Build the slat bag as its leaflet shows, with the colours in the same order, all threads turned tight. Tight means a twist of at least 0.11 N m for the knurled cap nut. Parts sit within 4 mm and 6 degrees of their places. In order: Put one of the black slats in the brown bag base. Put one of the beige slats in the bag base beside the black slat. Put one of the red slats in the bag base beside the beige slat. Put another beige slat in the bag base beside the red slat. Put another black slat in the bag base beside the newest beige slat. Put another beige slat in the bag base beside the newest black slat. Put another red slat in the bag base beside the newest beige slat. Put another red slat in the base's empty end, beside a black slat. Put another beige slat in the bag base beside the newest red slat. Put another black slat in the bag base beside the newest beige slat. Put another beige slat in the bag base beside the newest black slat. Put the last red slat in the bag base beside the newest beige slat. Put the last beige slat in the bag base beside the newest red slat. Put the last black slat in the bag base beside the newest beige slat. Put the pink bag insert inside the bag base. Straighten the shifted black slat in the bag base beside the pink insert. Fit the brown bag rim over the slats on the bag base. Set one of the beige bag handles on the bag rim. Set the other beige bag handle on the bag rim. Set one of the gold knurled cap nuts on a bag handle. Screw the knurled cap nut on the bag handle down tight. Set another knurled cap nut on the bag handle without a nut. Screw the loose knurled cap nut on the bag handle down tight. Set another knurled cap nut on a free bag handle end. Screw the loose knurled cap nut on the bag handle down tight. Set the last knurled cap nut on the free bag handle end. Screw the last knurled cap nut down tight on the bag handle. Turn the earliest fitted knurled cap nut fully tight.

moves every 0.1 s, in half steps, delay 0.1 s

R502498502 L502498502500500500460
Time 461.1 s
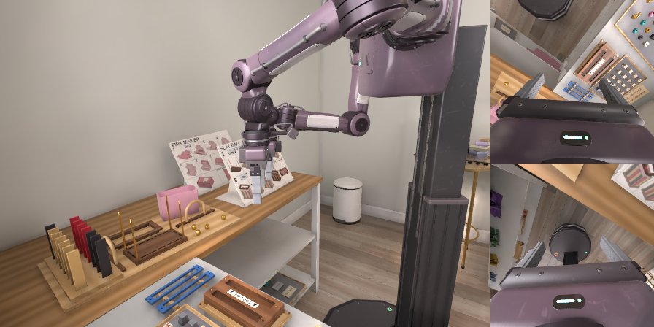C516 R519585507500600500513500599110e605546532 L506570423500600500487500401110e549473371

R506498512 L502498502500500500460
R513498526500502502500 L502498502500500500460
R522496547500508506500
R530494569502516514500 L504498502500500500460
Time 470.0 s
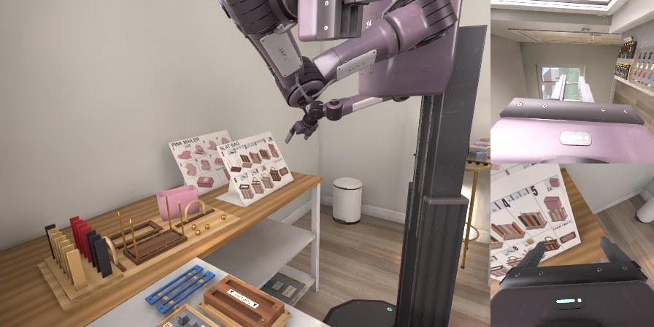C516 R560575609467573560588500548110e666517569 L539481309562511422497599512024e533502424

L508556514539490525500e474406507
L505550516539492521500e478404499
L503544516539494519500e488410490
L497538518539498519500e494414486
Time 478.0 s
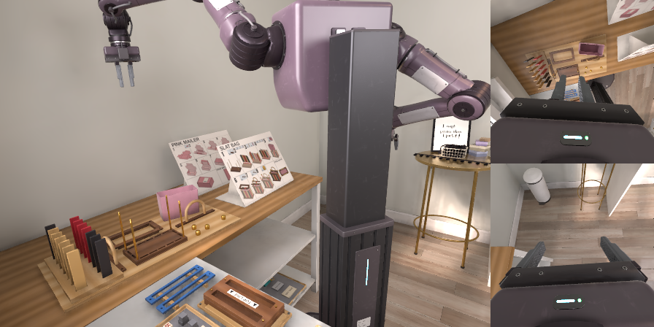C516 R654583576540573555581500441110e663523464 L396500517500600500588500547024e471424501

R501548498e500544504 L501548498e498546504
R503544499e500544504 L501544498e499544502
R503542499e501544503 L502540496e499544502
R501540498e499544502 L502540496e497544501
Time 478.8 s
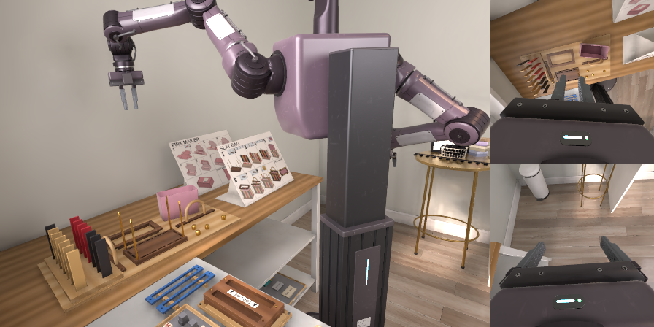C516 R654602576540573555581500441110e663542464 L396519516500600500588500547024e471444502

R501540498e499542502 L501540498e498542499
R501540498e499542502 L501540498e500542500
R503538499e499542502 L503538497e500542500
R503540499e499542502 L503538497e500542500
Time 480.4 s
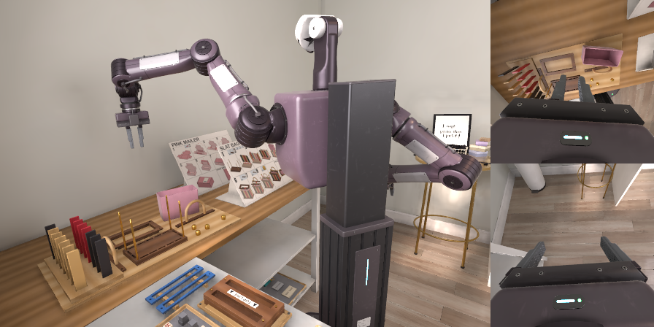C516 R654638576540573555581500441110e664578464 L396555517500600500588500547024e471479501

hold
hold
hold
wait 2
E505499
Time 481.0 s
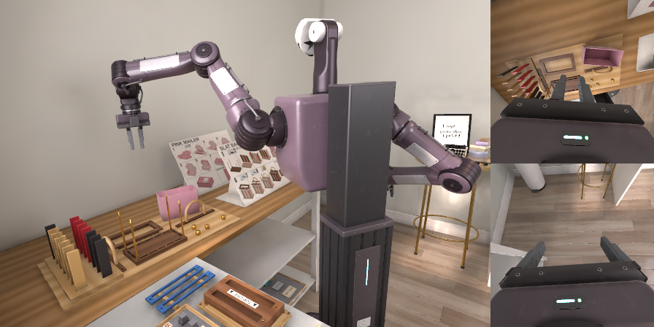C516 R654639576540573555581500441110e664580464 L396555516500600500588500547024e471481501

E523497
E552493
E586489
E615485
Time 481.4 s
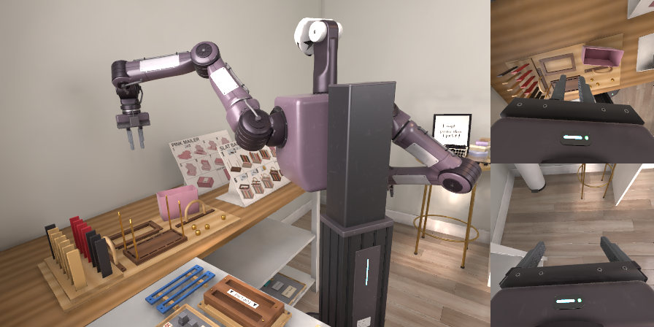C516 R654639576540573555581500441110e664580464 L396556516500600500588500547024e471481501

E635482
E643480
E639481
E622483
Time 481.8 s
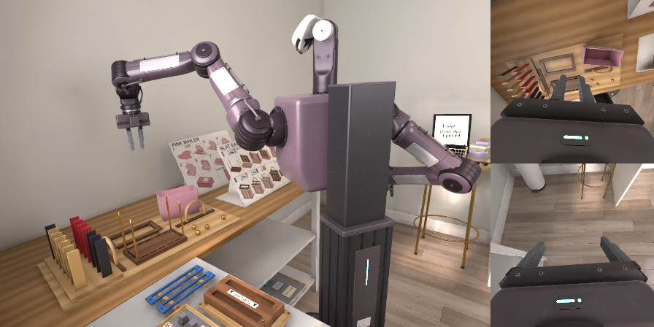C516 R654639576540573555581500441110e664580464 L396556516500600500588500547024e471481501

E595487
E560492
hold
hold
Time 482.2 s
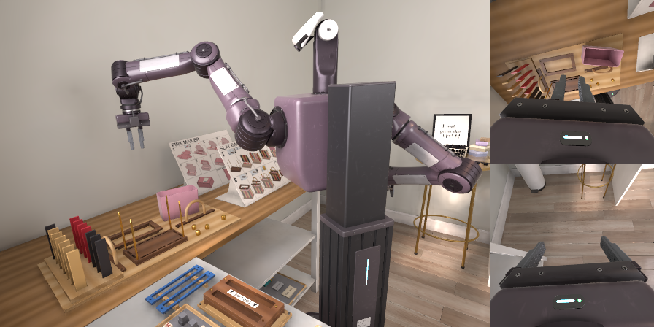C516 R654639576540573555581500441110e664580464 L396556516500600500588500547024e471481501

hold
hold
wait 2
L499496484500498500500e502492490
L497492464500492500500e503484482
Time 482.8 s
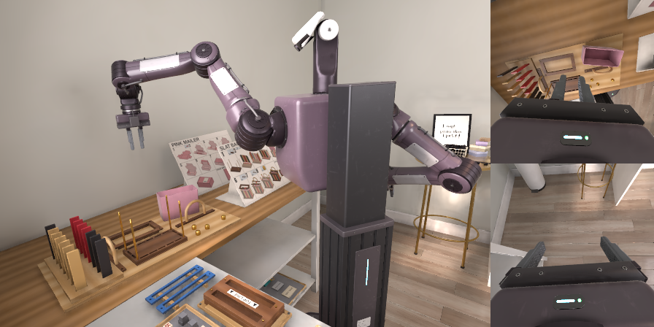C516 R654639576540573555581500441110e664580464 L396556516500600500588500547024e471481501

L496492438500478500500e503482478
L493494418500462500500
L490498404500450500500
L488500400500446500500
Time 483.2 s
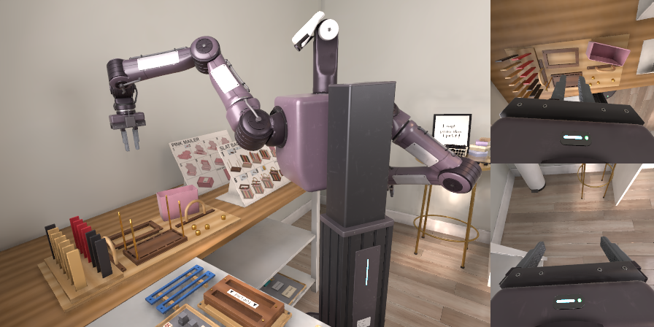C516 R654639576540573555581500441110e664580464 L395555507500600500582500557024e471478496

L488502398500444500500
L490506398500442500500e485498477
L490510398498442500500
L488514400498444500500
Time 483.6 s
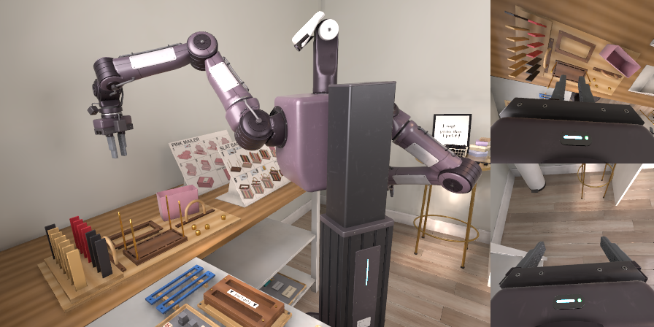C516 R654639576540573555581500441110e664580464 L392555483500600501546499589024e469476490

L488520400500444502500
L490528402500444502500
L493538406498444500500
L491546412498444500500
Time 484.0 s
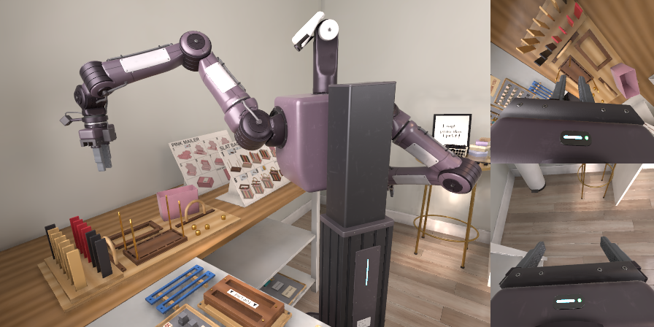C516 R654639576540573555581500441110e664580464 L389560461500600501505499600024e463476483

L491556420500444500500
L493568428500442500500
L496578440500442502500
L496584452498446502500
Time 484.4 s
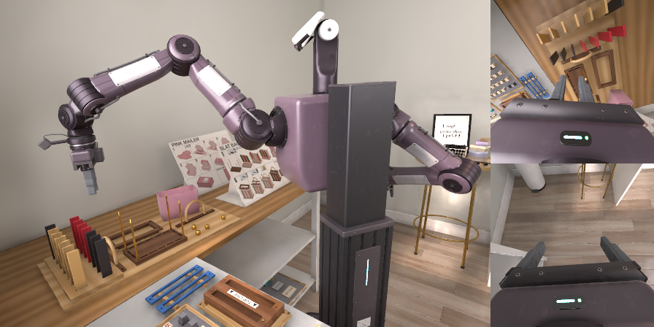C516 R654639576540573555581500441110e664580464 L387573443500600501462500592024e455480475

R502500500 L499584468498452500500
L499578482500460500500
L502558492500476502500
L504538496498490502500
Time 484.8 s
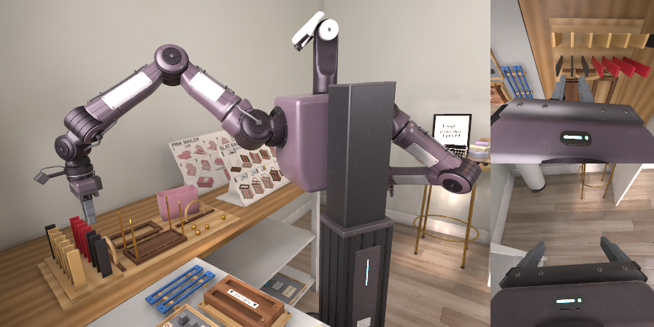C516 R654639576540573555581500441110e664580464 L386591436500600500431500572024e448487470

L504518498
L502508500500500500500
L502502500
hold
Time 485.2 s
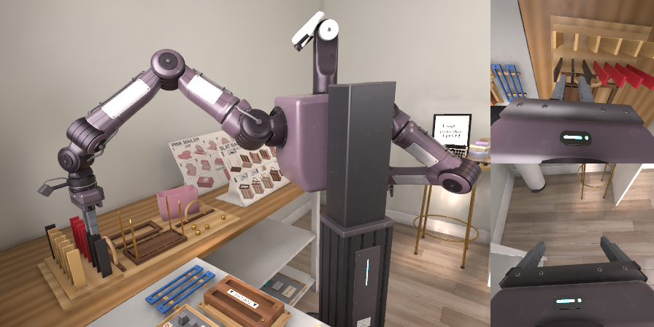C516 R654639576540573555581500441110e663580464 L386597436500600500428500569024e446489470

hold
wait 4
L504496500
hold
hold
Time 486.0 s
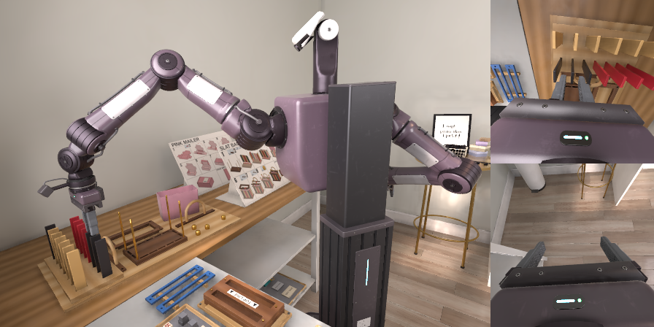C516 R654639576540573555581500441110e664580464 L386597436500600500428500569024e446489470

hold
L504508500
L506520502
L506528502
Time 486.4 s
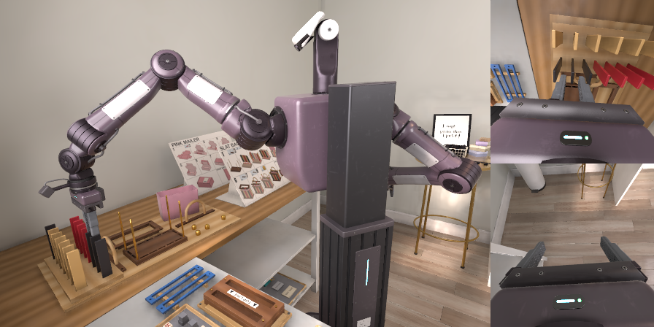C516 R654639576540573555581500441110e664580464 L386599436500600500428500569024e446489470

L504530500
L502526498
L502518500
hold
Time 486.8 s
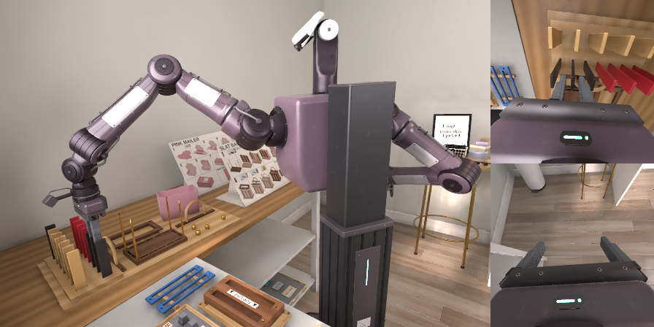C516 R654639576540573555581500441110e664580464 L386605436500600500428500569024e444492470

hold
hold
L502498498500500500476
hold
hold
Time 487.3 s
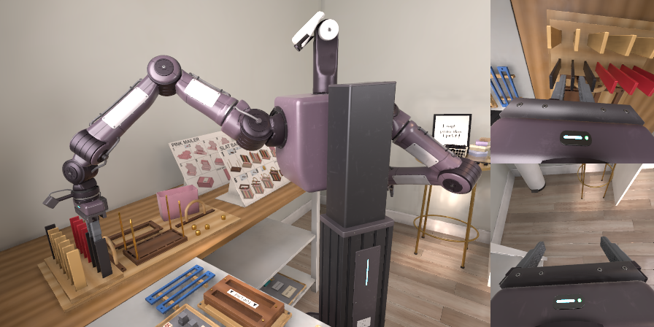C516 R654639576540573555581500441110e664580464 L386606436500600500428500569024e443493470

hold
hold
hold
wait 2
L504486498
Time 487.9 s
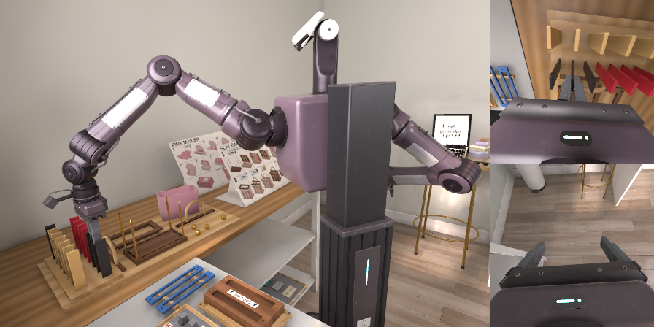C516 R654639576540573555581500441110e664580464 L386606436500600500428500569005e443493470

L504468500
L504446500
L504426502
L510404506
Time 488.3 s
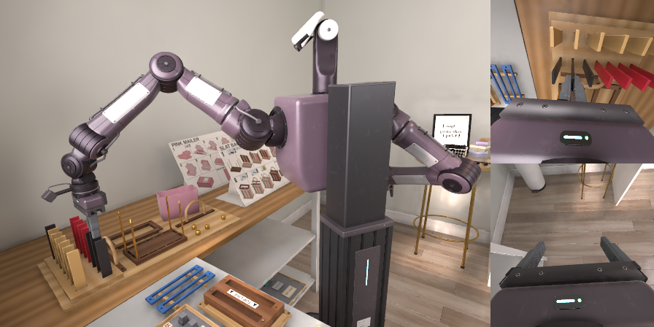C516 R654639576540573555581500441110e663580464 L387599437500600500428500569005e446490471

L518388511
L531386521
L545392532
L562412546
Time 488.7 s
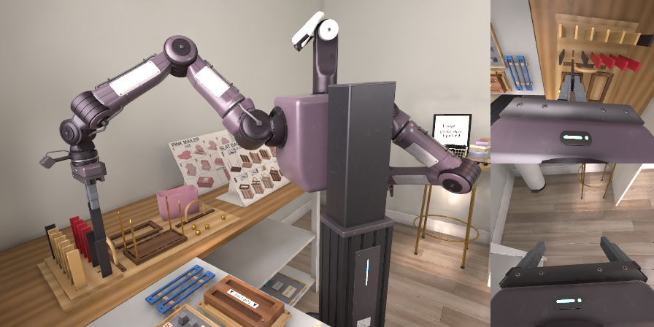C516 R654639576540573555581500441110e663580464 L390577439499600500428500569005e457478474

L576432557
L588456565e594466551
L595480571e596476552
L597506572
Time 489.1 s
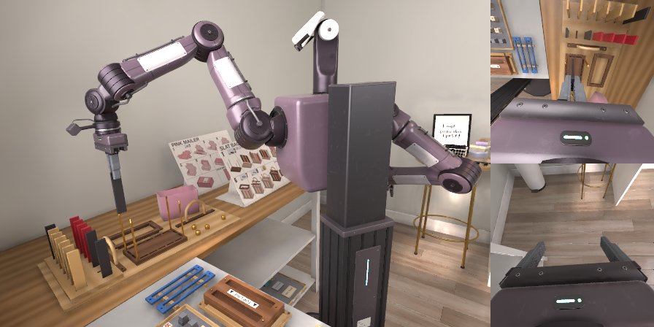C516 R654639576540573555581500441110e664580464 L406562451499600499428500569005e476469484

L595526571
L584552563
L570576553
L551598538
